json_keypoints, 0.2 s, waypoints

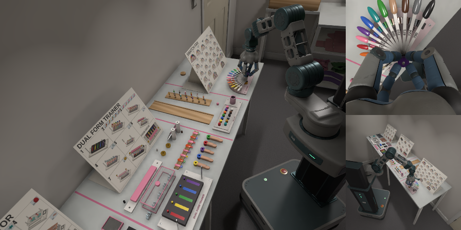R 27 -575 870, 1 0 -100, -51 86 0, 21, tips 0 -19 157, 20 0 157, 0 21 157, -20 0 157. Base. Camera 851 454 1721, -20 -71 -68, -93 36 -10
{"arm": {"points": [26.7, -574.8, 990.0, 37.8, -592.2, 870.0, 16.8, -557.3, 870.0], "thumb": [0.0, -19.0, 157.0], "index": [19.7, 0.0, 156.9], "middle": [0.0, 20.7, 156.9], "ring": [-20.1, 0.0, 156.8]}, "base": [0.0, 0.0, 0.000]}

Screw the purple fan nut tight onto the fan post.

{"arm": {"points": [26.2, -575.4, 990.9, 37.4, -593.0, 870.9, 16.0, -557.9, 870.8], "thumb": [0.0, -21.0, 157.0], "index": [21.7, 0.0, 156.9], "middle": [0.0, 21.9, 157.0], "ring": [-22.3, 0.0, 156.9]}, "base": [-0.3, 0.0, 0.000]}
